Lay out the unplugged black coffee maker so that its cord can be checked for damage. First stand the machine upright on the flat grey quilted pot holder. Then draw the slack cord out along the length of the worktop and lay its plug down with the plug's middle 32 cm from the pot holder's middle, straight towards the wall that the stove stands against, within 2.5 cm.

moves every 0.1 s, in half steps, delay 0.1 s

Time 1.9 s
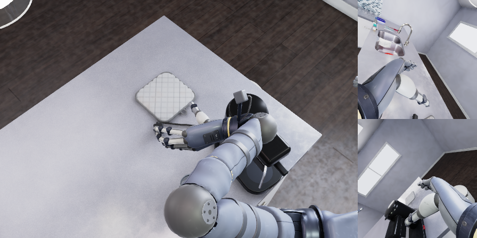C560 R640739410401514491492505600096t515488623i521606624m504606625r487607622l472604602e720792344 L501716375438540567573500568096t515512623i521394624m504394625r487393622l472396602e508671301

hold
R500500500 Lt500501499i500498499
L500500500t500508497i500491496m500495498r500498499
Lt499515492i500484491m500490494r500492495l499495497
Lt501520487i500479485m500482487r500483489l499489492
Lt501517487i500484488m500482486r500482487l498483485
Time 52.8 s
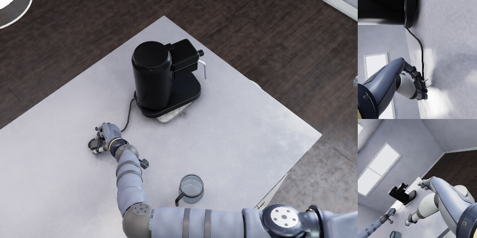C560 R640739410401514491492505600096t515488623i521606624m504606625r487607622l472604602e721792344 L432810408424564511487501401032t515497626i522450625m507451623r490460560l479460555e481736313

Lt501486501m499506497r500499497l500499498
L500498498
L502490490500498500500
L505484483500494500500r499499499l500499499
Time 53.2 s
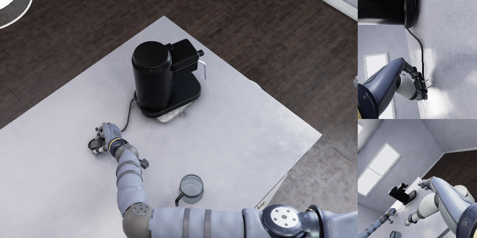C560 R640739410401514491492505600096t515488623i521606624m504606625r487607622l472604602e721792344 L432810408424564511487501401032t514498626i525451625m507451624r490459557l479459552e481736313

L506486479500490500500
L508494477500488500500
L508498475500488500500r500498499l500500499
L508500475500490500500
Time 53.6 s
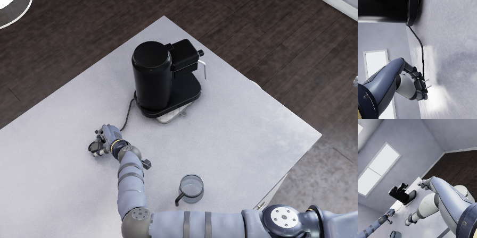C560 R640739410401514491492505600096t515488623i521606624m504606625r487607622l472604602e721792344 L433808403424564507493502400032t514498626i525451625m507451624r490458556l478458551e481734309

L506500479500490500500
L503500484498492500500
L502502500498498500500
L502502514500504500500
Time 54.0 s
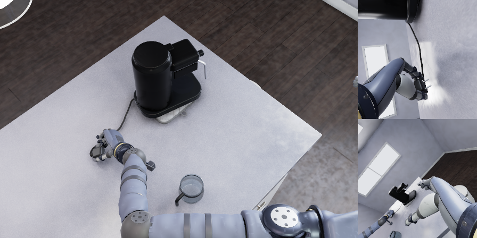C560 R640739410401514491492505600096t515488623i521606624m504606625r487607622l472604602e721792344 L434808399424564501500502400032t514498626i525450625m507451624r490457556l478458551e481733307

L500504522500508500500
L500504524500508500500t502486500m499506497
L500508522500506500500
L502510514500504500500
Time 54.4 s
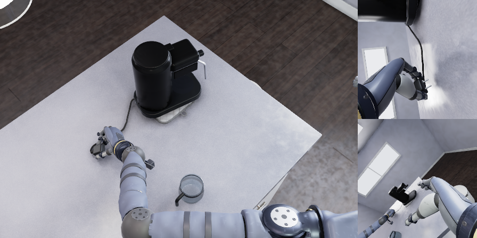C560 R640739410401514491492505600096t515488623i521606624m504606625r487607622l472604602e721792344 L434809403424564504495501400032t515497626i525450625m507451624r490457556l478458551e481734310

L501508506t502485500i496511495m499506497
L502502502
hold
hold
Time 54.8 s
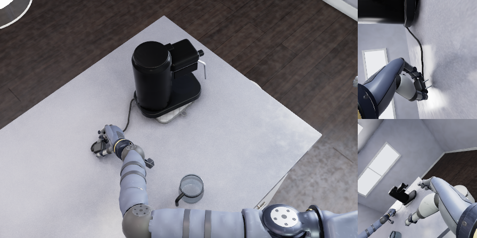C560 R640739410401514491492505600096t515488623i521606624m504606625r487607622l472604602e721792344 L434810405424564506494501400032t515498625i525451625m506452624r490457556l478458551e481735312

Lt501488501i496507497m499504498
Lt500496500i499502499m500501499
Lt500501500i501499500m500499500
Lt500502500i501498500m501498500
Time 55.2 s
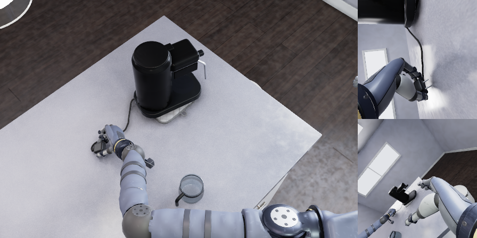C560 R640739410401514491492505600096t515488623i521606624m504606625r487607622l472604602e721792344 L435810405424564506494501400033t515499625i525451625m506451624r490457556l478458551e481735312

Lt500503500i500497500m500497500
Lt500504500i500496500m500496500
Lt500509498i501481500m500479501r500502504l501502504
Lt500509499i502467501m500467502l500501503
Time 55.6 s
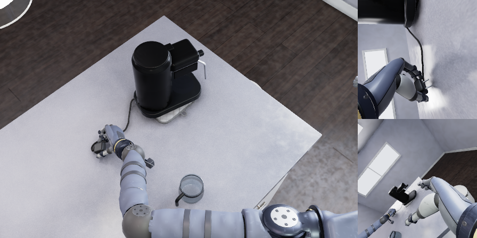C560 R640739410401514491492505600096t515488623i521606624m504606625r487607622l472604602e721792344 L435810405424564506494501400042t515504625i525446625m506447624r490457556l478458551e481735312

Li501463501m500464502r500502507l501502506
Lt500503499i498472499m500473500r500501504l500501503
Lm500485499r500500504l500500503
Li498494499r500500502l500500502
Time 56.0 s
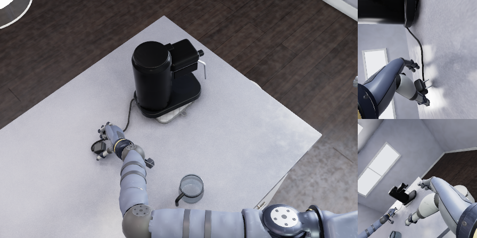C560 R640739410401514491492505600096t515488623i521606624m504606625r487607622l472604602e721792344 L435810405424564506494501400092t515511623i525404625m506404625r490459563l478461557e481735312

Li499498500r500500502
Lr500500502
Ll501500501
Lt500498501r500501501
Lt500497501
L502498498t500495501
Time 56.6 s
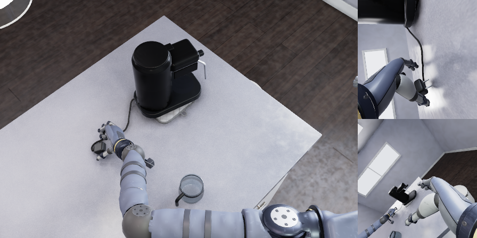C560 R640739410401514491492505600096t515488623i521606624m504606625r487607622l472604602e721792344 L435810405424564506494501400094t515511623i524402625m506402625r490460566l479461559e481735312

L511482496t500494501
L522464491
L528448478
L530438466e500478441
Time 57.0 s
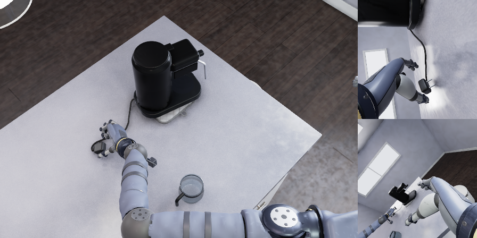C560 R640739410401514491492505600096t515488623i521606624m504606625r487607622l472604602e721792344 L438805404424564506494501400088t515505624i524402625m506402625r490460566l479461559e481734309

L528428454e504478428
L525424445
L522424441
L524424441
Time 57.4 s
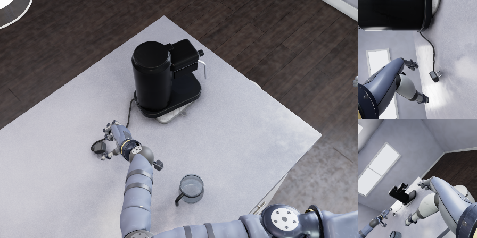C560 R640739410401514491492505600096t515488623i521606624m504606625r487607622l472604602e721792344 L444790394424564506494502400088t515505624i524402625m506402625r490460566l479461559e482729295

L523428447
L520436453
L515450462
L509464473500500500500
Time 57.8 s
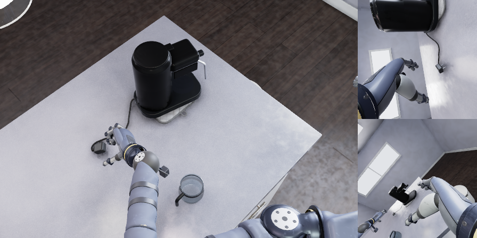C560 R640739410401514491492505600096t515488623i521606624m504606625r487607622l472604602e721792344 L449774382424564506494501400088t515505624i524402625m506402625r490460566l479461559e487721278

L504482487
hold
hold
hold
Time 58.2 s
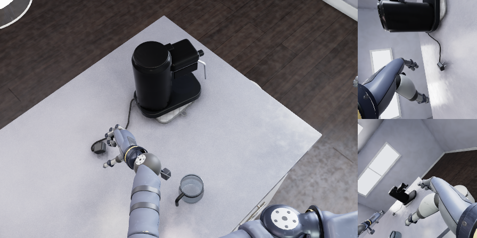C560 R640739410401514491492505600096t515488623i521606624m504606625r487607622l472604602e721792344 L449772380424564506493502400088t515505624i524402625m506402625r490460566l479461559e488720276

hold
hold
hold
hold
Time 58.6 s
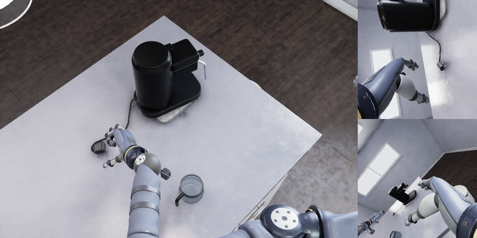C560 R640739410401514491492505600096t515488623i521606624m504606625r487607622l472604602e721792344 L449772380424564506493501400088t515505624i524402625m506402625r490460566l479461559e488720276

hold
hold
hold
hold
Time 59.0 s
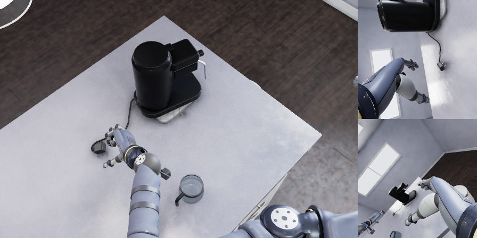C560 R640739410401514491492505600096t515488623i521606624m504606625r487607622l472604602e721792344 L449772380424564506493501400088t515505624i524402625m506402625r490460566l479461559e488720276

done
